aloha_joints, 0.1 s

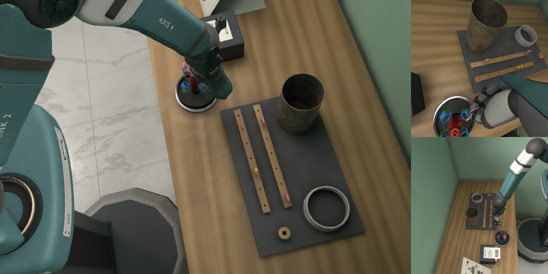R joints -30 45 109 23 88, 459 272 133, -28 53 -80, 46 -66 -60, 0, tips 15 40 124, 23 53 125, 7 51 125. Torso joints 791. Base. Camera 418 -187 945, 1 36 -93, 97 -22 -8
[-0.526, 0.781, 1.907, 0.396, 1.533, 0.00, 0.015, 0.040, 0.124, 0.023, 0.053, 0.125, 0.007, 0.051, 0.125, 0.791, 0.000, 0.000, 0.000]

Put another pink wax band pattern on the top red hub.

[-0.546, 0.796, 1.890, 0.408, 1.568, 0.00, 0.016, 0.047, 0.122, 0.023, 0.050, 0.124, 0.006, 0.048, 0.124, 0.791, 0.000, 0.000, 0.001]
